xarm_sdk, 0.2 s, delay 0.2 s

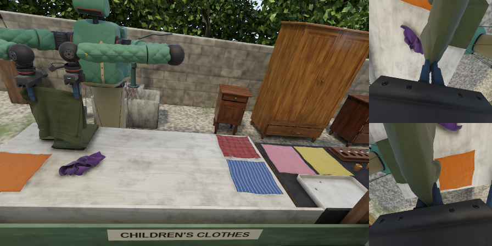R 688 -136 1128, 0 0 -100, 100 0 0, 10. L 687 68 1159, 0 0 -100, -100 0 0, 6. Base. Camera 1618 483 1565, -86 14 -48, 8 99 12
right.set_servo_cartesian([688.5, -135.9, 1128.2, 179.9, 0.0, 90.2])
right.set_gripper_position(76)
left.set_servo_cartesian([686.8, 68.4, 1159.3, 179.8, -0.1, -89.7])
left.set_gripper_position(50)
base.move(0.0, 0.0, 0.0)

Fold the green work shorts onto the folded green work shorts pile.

right.set_servo_cartesian([688.4, -135.8, 1128.7, 179.9, -0.2, 90.2])
right.set_gripper_position(50)
left.set_servo_cartesian([686.6, 69.4, 1159.6, 179.8, -0.1, -89.5])
left.set_gripper_position(56)
base.move(-4.5, -42.0, 0.0)
